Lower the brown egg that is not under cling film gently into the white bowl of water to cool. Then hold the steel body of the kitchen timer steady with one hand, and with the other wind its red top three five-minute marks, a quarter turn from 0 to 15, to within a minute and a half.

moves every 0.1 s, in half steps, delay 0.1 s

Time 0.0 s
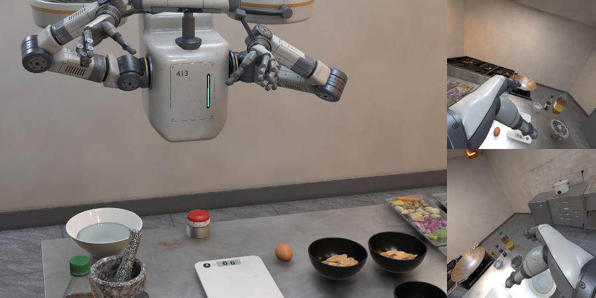C521 R436613688551549429420496440096t515488623i521606624m504606625r487607622l472604602e377629746 L518630695448550431434528570096t515512623i521394624m504394625r487393622l472396602e582652760

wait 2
Ri501500500r500489501l500498501
Ri502500500m501500500r500458494l502476507
Ri502500500m502500500r502437467l506446496
Rm502500500r503449447l507439468
Rr502476456l505461455
Rr501496479l501489465
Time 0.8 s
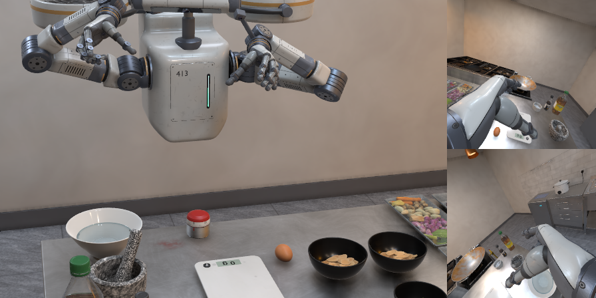C521 R436613688551549429420496440096t515488623i523606624m506606625r490540580l478541587e377629746 L518630695448550431434528570096t515512623i521394624m504394625r487393622l472396602e582652760

Rl500501483
Rr500500498
Rr500501496l501500497
Re502506490
Rr500500498e505510482
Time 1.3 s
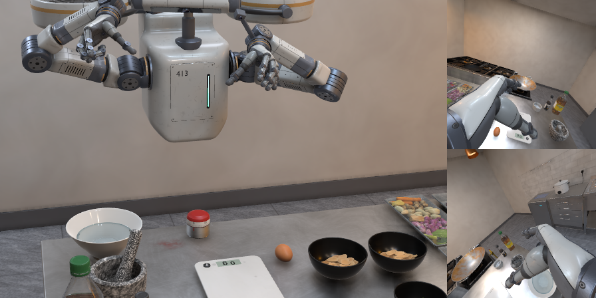C521 R436613688551549429420496440096t515488623i523606624m506606625r490539568l479539560e377629746 L518630695448550431434528570096t515512623i521394624m504394625r487393622l472396602e582652760

Rr500500499e505510482
Re505510482
Re505510482
Re505510482
Re507512480
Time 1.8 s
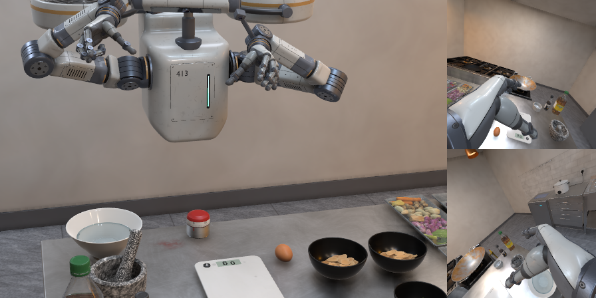C521 R436613688551549429420496440096t515488623i523606624m506606625r490540566l479539560e378632741 L518630695448550431434528570096t515512623i521394624m504394625r487393622l472396602e582652760

Re508510481
R501502498501500498500t500503501i500496501m500496500e508510481
R503506495504498491500t500512501i500485501m500488500e504512488
R510516490509498480500m500488500
R520526482517496465500t500512500m500489500
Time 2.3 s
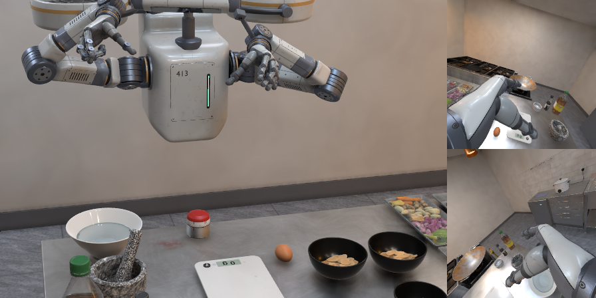C521 R436614688553548430421499439094t515492624i523599626m506601625r490540566l479539560e380635736 L518630695448550431434528570096t515512623i521394624m504394625r487393622l472396602e582652760

R529536476523496453500t500509501i500498500m500496500r500500499l500500499
R537544472531496441500t500503500m500498500r500501500l500500499
R547552472538498431500i501500500m500498500l500501500
R551554472543502428500l500500501
R554556474548504428500
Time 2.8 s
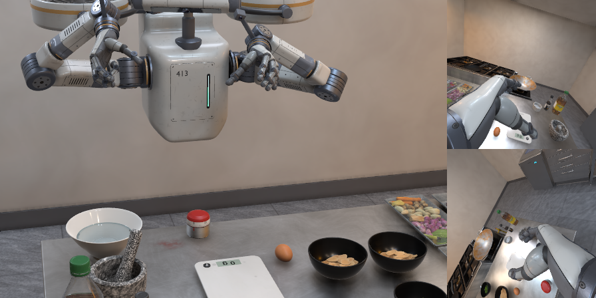C521 R448625682576531443437556446072t515504624i524590626m506591625r490541566l479539559e379641736 L518630695448550431434528570096t515512623i521394624m504394625r487393622l472396602e582652760

R556554478550506432500
R557552481553508435500
R560552483556510434500r500499500e506512492
R562552485556512437500
R562550485559514439500
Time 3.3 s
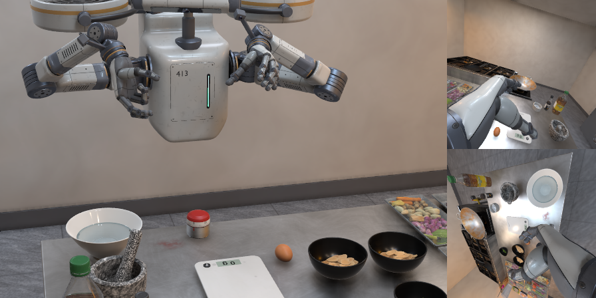C521 R464639676584507446486599490072t515503624i524591625m506590625r490540566l479539560e380645733 L518630695448550431434528570096t515512623i521394624m504394625r487393622l472396602e582652760

R562552485563514441500
R561550486562516443500
R562548487563518444500
R562548487565518448500
R561548486565518448500
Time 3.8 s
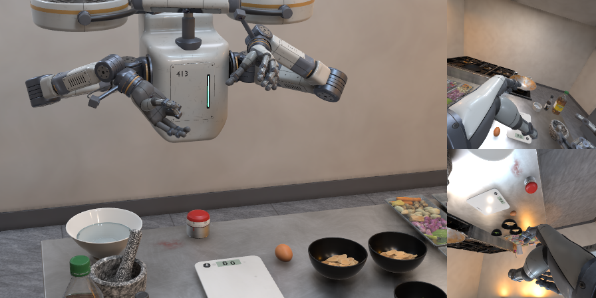C521 R481652672575500434540580545072t515503624i524591625m506590625r490540566l479539560e385653727 L518630695448550431434528570096t515512623i521394624m504394625r487393622l472396602e582652760

R560548488566520451500
R560550488568520452500
R558548487568522452500
R556550486568522452500
R556550486568524452500
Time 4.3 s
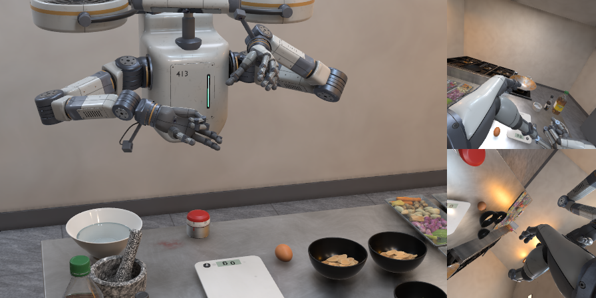C521 R495664669564513424572523565072t515503624i524591625m506590625r490540566l479539560e391660722 L518630695448550431434528570096t515512623i521394624m504394625r487393622l472396602e582652760

R555550484568524455500
R554548486568526455500
R554550486566526454500
R550548484566528454500
R549550485569530453500e553534483
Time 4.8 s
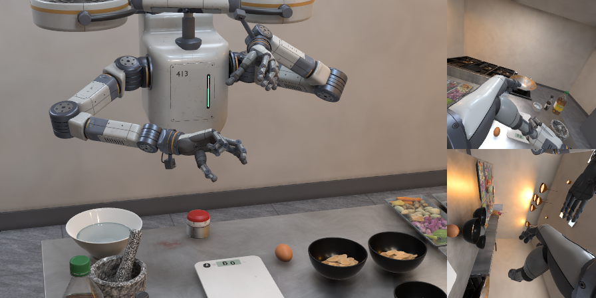C521 R510679665556537426580454538072t515503624i524591625m506590625r490540566l479539560e402667716 L518630695448550431434528570096t515512623i521394624m504394625r487393622l472396602e582652760

R545546485564530454500e555548492
R542550485564532454500
R540548484564534454500
R539548486565534452500
R535546488562536453500
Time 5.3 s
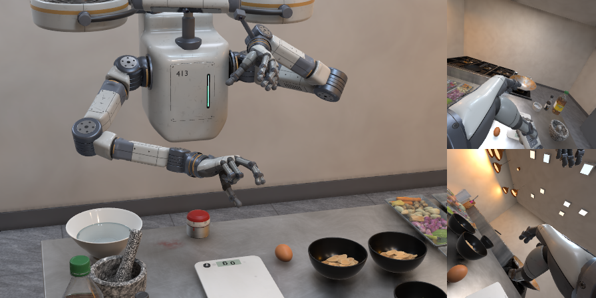C521 R523695661557557441549419468072t515503624i524591625m506590625r490540566l479539560e421682715 L518630695448550431434528570096t515512623i521394624m504394625r487393622l472396602e582652760

R531544490561538455500e566548517
R530546492561540455500e570542519
R529544493560540456500
R527544499559542458500
R525544503559544458500
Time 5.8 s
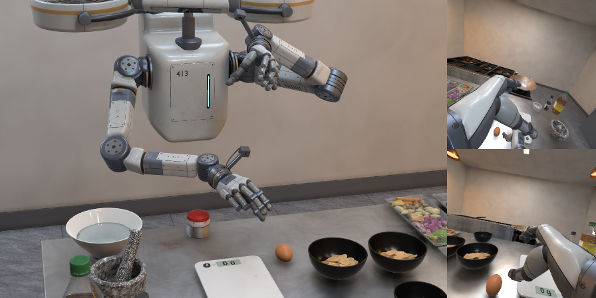C521 R532707660564563455495445417072t515503624i524591625m506590625r490540566l479539560e440694722 L518630695448550431434528570096t515512623i521394624m504394625r487393622l472396602e582652760

R523540506552540463500e566514524
R520534509546534469500e555504516
R516524509533526477500e541502514
R510520510526520484500e529498508
R505510506513512492500e514494500
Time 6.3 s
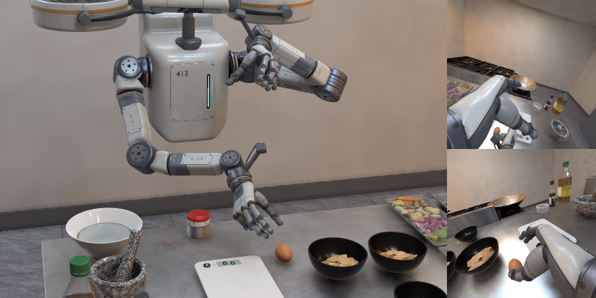C521 R538716662568562460457490410072t515503624i524591625m506590625r490540566l479539560e453696727 L518630695448550431434528570096t515512623i521394624m504394625r487393622l472396602e582652760

hold
R501500498500500500500
hold
Rt500503500i500497500m500498500
R504508498t500505500i499498500r500500499l500500499e503494495
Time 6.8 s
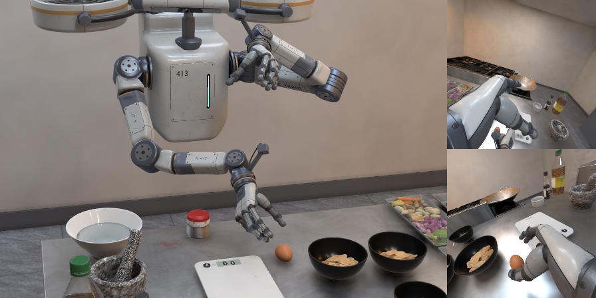C521 R538717663568561460453495412072t515503624i524590625m506590625r490540566l479539560e454696727 L518630695448550431434528570096t515512623i521394624m504394625r487393622l472396602e582652760

R512518494t500502500i500498500r500501500e507486490
R518532491i500499500e516480487
R522544489e524478490
R520544489e527478492
R516538491t500504500i500496500m500496500e524482497
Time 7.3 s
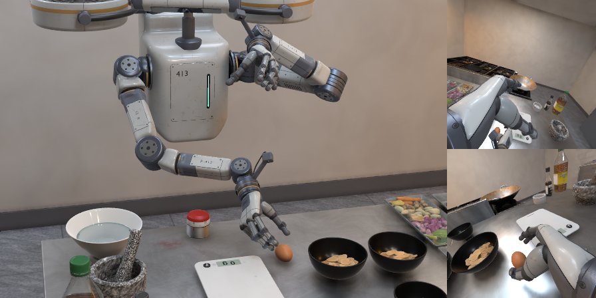C521 R542724661568561460453494412067t515506624i524588625m506588625r490541566l478539559e458692725 L518630695448550431434528570096t515512623i521394624m504394625r487393622l472396602e582652760

R509530494t500505500i500495500m500495500e520488499
R507524497t500505500i500495500m500495500e516492501
R504514498t500505500i500495500m500495500
Rt500504500i500495500m500495500
Rt500504500i500495500m500495500
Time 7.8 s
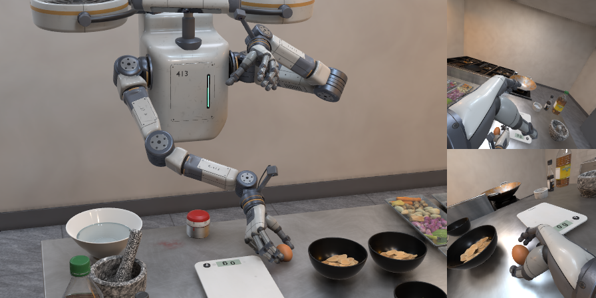C521 R544731659568561460453494412056t515511624i524582625m506583625r490541566l478539559e463689725 L518630695448550431434528570096t515512623i521394624m504394625r487393622l472396602e582652760

Rt500504500i500495500m500495500
Rt500504500i500495500m500495500
Rt500504500i500495500m500495500 Lm500503500
Rt500504500i500495500m500495500 Li498500500m500520498r500513502l500503502
Rt500504500i500495500m500495500 Li496500500m501547483r501546492l502524507
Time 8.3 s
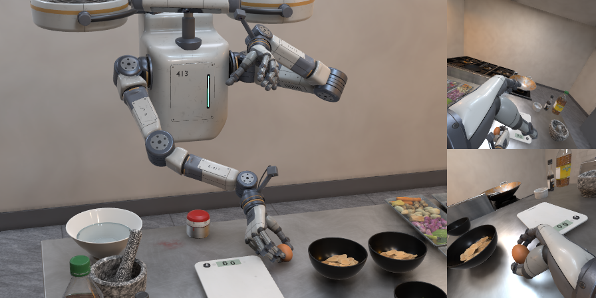C521 R544731659568561460453494412041t515518624i524574625m506574625r490541566l478539559e463689725 L518630695448550431434528570096t515512623i521394624m504396625r487393622l472396602e582652760

Rt500499500i500499500m500495500 Li495500500m502556459r502561468l506556494
Rt500502500i500499500m500499500 Lm502539454r502550450l507561465
Rt500505499i499498499m500499499r500500498l501500499 Li498500500m501515467r501520456l504538454
Rt500507499r500500497l501500498 Lr501504475l501510464
Ri500497499m500498499r500500497l501500497 Ll500500488
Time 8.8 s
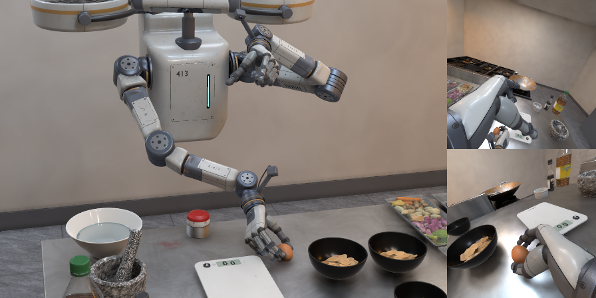C521 R544731659568561460453494412039t515518625i524572625m506571626r490541566l479539559e463689725 L518630695448550431434528570071t515512623i516396624m506456578r490460576l479462575e582652760

Rr500500497 Ll501500498
Rt500509499i500494500m500495499r500500497l500501498 Lr500500498l501500498
Rt501512498i499493499m500494498r500500497l500500498 Lr500500499l501500498
Rr500500497l500500498
Rt501512498m500494498r500500497l500501498 Ll500499499
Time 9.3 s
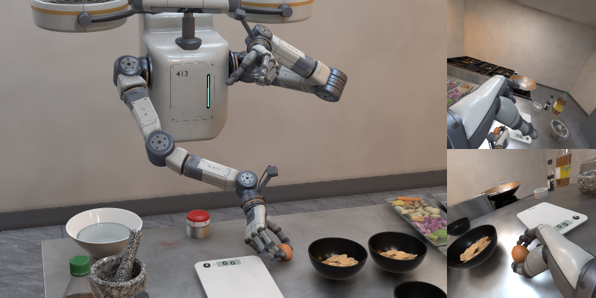C521 R544731659568561460453494412037t515519624i524571625m506571625r490540561l479539555e463689725 L518630695448550431434528570072t515512623i516395624m506456575r490460566l479462561e582652760

Rl501501498
Rr500501498l500501498
hold
R497486500
R493468500r499501498l500501499e481488482
R474448499
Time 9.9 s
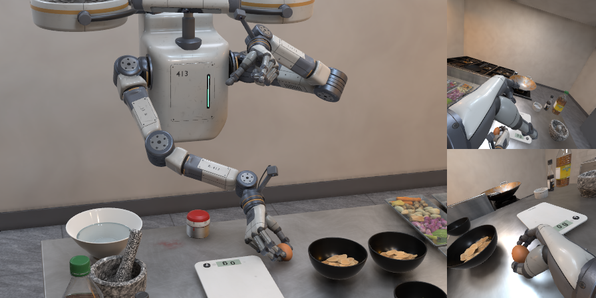C521 R544731659568562460453494412036t515519624i524571625m506571625r490541558l478541552e462689724 L518630695448550431434528570072t515512623i516395624m506456575r490460566l479461560e582652760

R450438502
R427440503502500504500
R413446503507500507500e409484470
R406454503509500511500e411478474
R401462502510502514500e415476482
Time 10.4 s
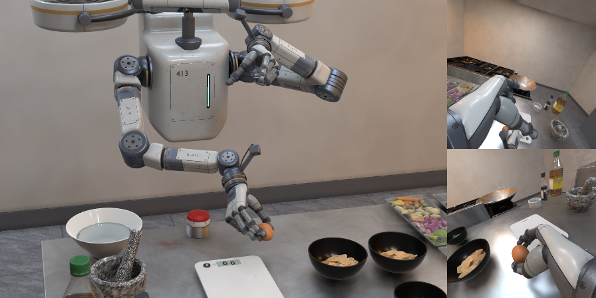C521 R529716660566564461453495412036t515519624i524571625m506571625r490542556l478542551e444686716 L518630695448550431434528570072t515512623i516395624m506456575r490460566l479461560e582652760

R400470504510502517500e418476489
R398472502512502518500e421472494
R397476501513504519500e423470498
R397478501513504519500e428466501
R396482503515502520500
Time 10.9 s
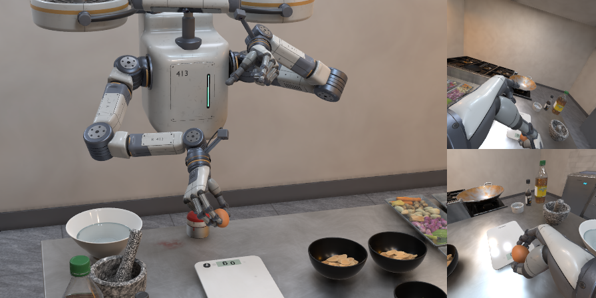C521 R501708660554577467452497413036t515519624i524571625m506571625r490542556l478542551e422679713 L518630695448550431434528570072t515512623i516395624m506456575r490460566l479461560e582652760

R397484501515502520500
R397486501514504522500
R394488502516504523500
R396490503515504520500e441464522
R394490502513504519500e440462527
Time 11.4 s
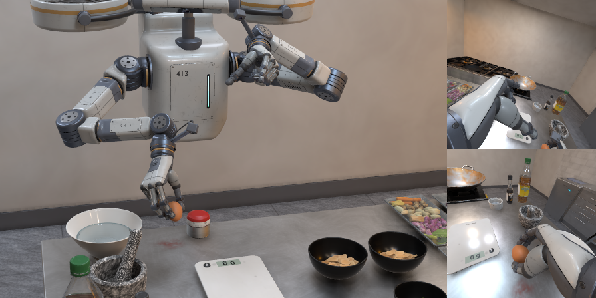C521 R472705661537590477449499414036t515519624i524571625m506571625r490542556l478542551e404671717 L518630695448550431434528570072t515512623i516395624m506456575r490460566l479461560e582652760

R396496503512502518500
R397498504511502515500
R397506504510502514500
R406512503508502513500
R428518501506502509500
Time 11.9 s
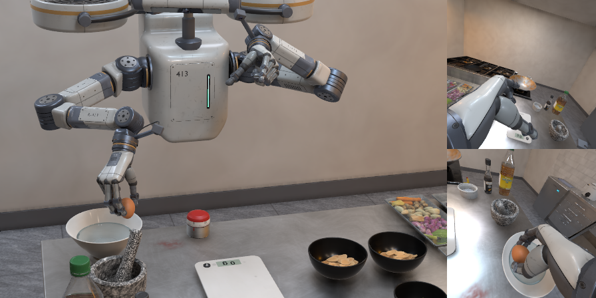C521 R443704662522597487448500415036t515519624i524571625m506571625r490542556l478542551e388663726 L518630695448550431434528570072t515512623i516395624m506456575r490460566l479461560e582652760

R453524501
R476520500
hold
hold
hold
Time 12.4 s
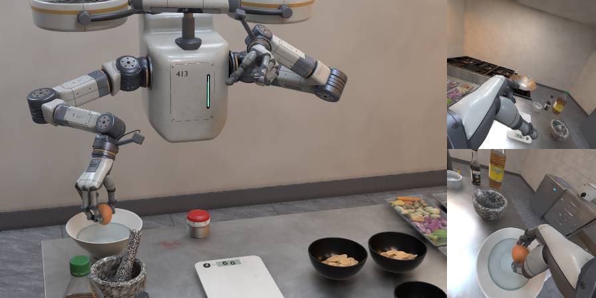C521 R432708662518598489447500415036t515519624i524571625m506571625r490542556l478542551e383662732 L518630695448550431434528570072t515512623i516395624m506456575r490460566l479461560e582652760

R500512500
R502526501
R502540501
R502548501
R502550501
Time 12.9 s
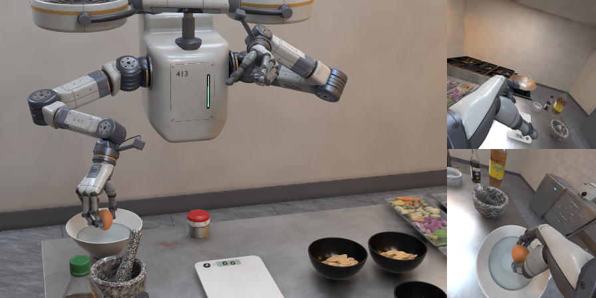C521 R432715662518598489447500415036t515519624i524571625m506571625r490542556l478542551e383664732 L518630695448550431434528570072t515512623i516395624m506456575r490460566l479461560e582652760

R502550501e504508498
R500542500
R500532500
R499520502
R500506500
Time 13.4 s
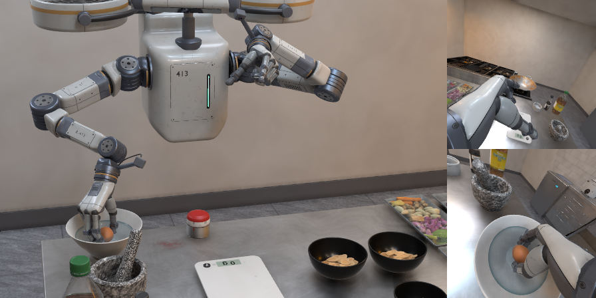C521 R432726663518598489447500415036t515519624i524571625m506571625r490542556l478542551e384666732 L518630695448550431434528570072t515512623i516395624m506456575r490460566l479461560e582652760

hold
hold
R500502500
R500506500
R500510500
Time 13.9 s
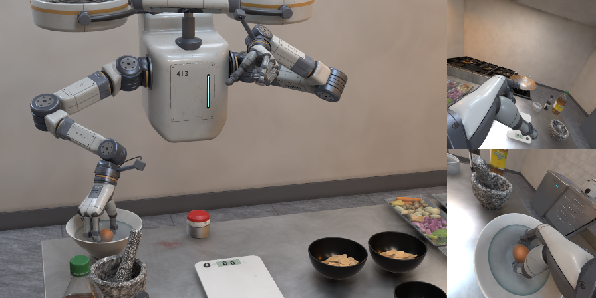C521 R432726663518598489447500415036t515519624i524571625m506571625r490542556l478542551e384666732 L518630695448550431434528570072t515512623i516395624m506456575r490460566l479461560e582652760

R500510500
R500508500
R500506500
R500506500
R500508500
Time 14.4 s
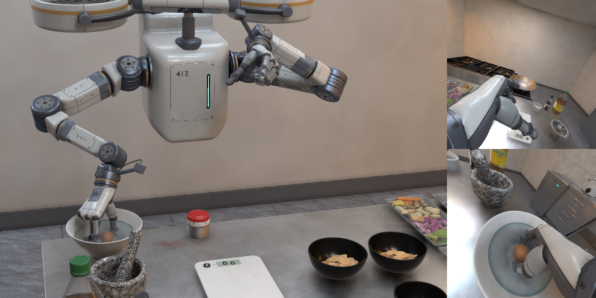C521 R432729663518598489447500415036t515519624i524571625m506571625r490542556l478542551e385667731 L518630695448550431434528570072t515512623i516395624m506456575r490460566l479461560e582652760

R500508500
R500508500
R500500500
hold
hold
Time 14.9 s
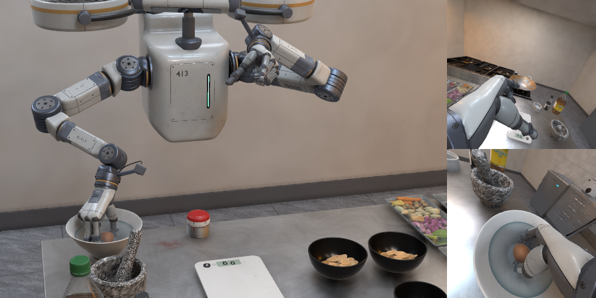C521 R432729663518598489447500415036t515519624i524571625m506571625r490542556l478542551e385668731 L518630695448550431434528570072t515512623i516395624m506456575r490460566l479461560e582652760

hold
hold
hold
R499498502m500495499r500501500 Lt500492502i500507502
Rt500506499i499499500m500499500r500500502l500500501 Lt500488501i500511501
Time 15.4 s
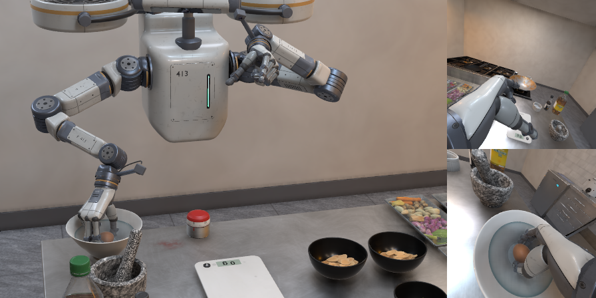C521 R432729663518598489447500415036t515519624i524571625m506571625r490542556l478542551e385668731 L518630695448550431434528570072t515512623i516395624m506456575r490460566l479461560e582652760

R498498499t500498500i500507500m500507500r500499506l501498505 Lt500489501i500512501
R500496497t500493500i500510500m501510500l501497506 L500502497t500496501i500504501
R500482500t500492500i500510500m501510500r500499507l501498506 L499512492502502501500t500480501i500519501m501500497r500500498l500499498
R502464501t500495500i500505500m500505500r500499505 L497526481t500496500i500505500m500500499r500500499l500500499
R503444502t500489500i500510500m500510500r500499503 L493544471504504501500t501480499i501520499m500500498r500500498l500500498
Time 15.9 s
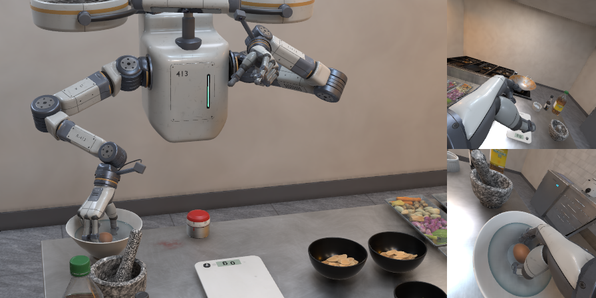C521 R432726663518598489447500415053t515513624i524581626m507581625r490541564l479539558e384666732 L518632694447550432434527570042t515492626i515415627m506456573r490460565l478461559e582654760

R508430503501498498500t500491500l500500501 L491560464506506502500t502468494i503531493m500500497r500500497l501500497
R525418510502488494500l500500501 L489578473506508502500t499506499i499492499m500500501r500500501l501500501
R543414518502474490500 L487594484506508502500t499518500
R556432524501462484500 L487600491508508503500r500500502l500500502e505548528
R559462527502456480500 L487598494508506503500r500500501l500500501e503540527
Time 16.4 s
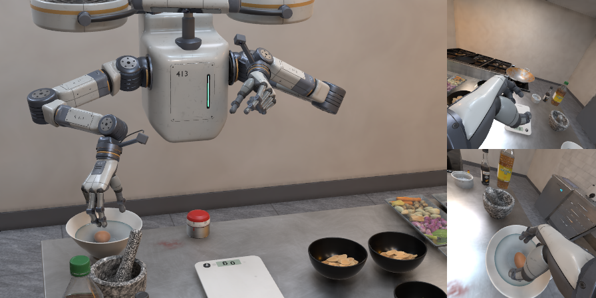C521 R438708665523597492455503411071t515504624i524590625m506590625r490540566l479539559e382661732 L515649687443553437438522575034t515487625i515418626m506456573r490460565l479461559e582664762

R561482525503454478500 L486598500507508500500
R561490525505452479500 L484600506509508501500
R559496524505452479500 L484598513508508503500
R557500523503452478500 L485598519508508503500
R557502523503454478500 L483596527509508501500e499532536
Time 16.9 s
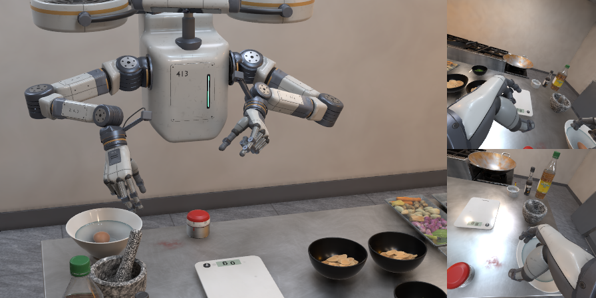C521 R454702673541591509498511401071t515504624i524590625m506590625r490540566l479539559e380660734 L511676688437556446443515581049t515497625i515410625m506456574r490460566l479461560e582675770

R557504523503454478500 L484592530507506500500e500526534
R559508524503454478500 L482590533506508502500
R562510523503454478500 L480592532508508503500
R567514527502456480500e529524472 L480586525509508501500
R568516528501458481500 L480576518509506501500
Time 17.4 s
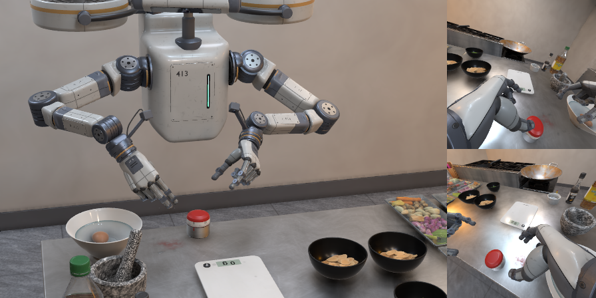C521 R472703681550579535546510412071t515504624i524590625m506590625r490540566l479539560e386666729 L505704697432558455450508586049t515497625i515410625m506456574r490460566l479461560e580686781

R557520523500468486500 L485558511506504502500
R540522516501480491500 L489538505502504501500
R520514509501490496500 L494520501
hold
hold
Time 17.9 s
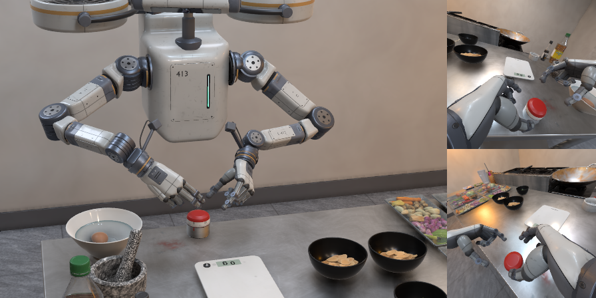C521 R484708687549574547565506424071t515504624i524590625m506590625r490540566l479539560e392671725 L502715699430559460453505588049t515497625i515410625m506456574r490460566l479461560e578690783

L500498500
hold
hold
hold
hold
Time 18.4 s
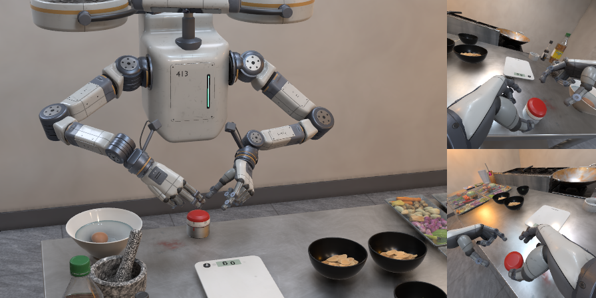C521 R484707686549574547564506424071t515504624i524590625m506590625r490540566l479539560e392671725 L502715699430559460453505588049t515497625i515410625m506456574r490460566l479461560e578690783

hold
hold
hold
hold
hold
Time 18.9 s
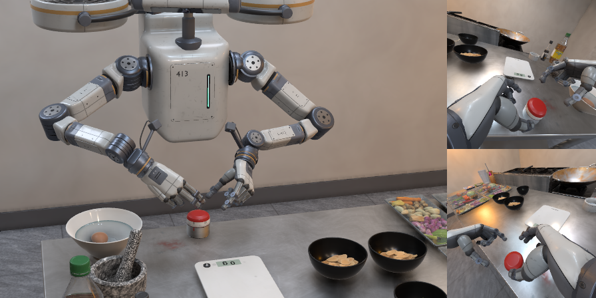C521 R484707687549574547564506424071t515504624i524590625m506590625r490540566l479539560e392671725 L502715699430559460453505588049t515497625i515410625m506456574r490460566l479461560e578690783

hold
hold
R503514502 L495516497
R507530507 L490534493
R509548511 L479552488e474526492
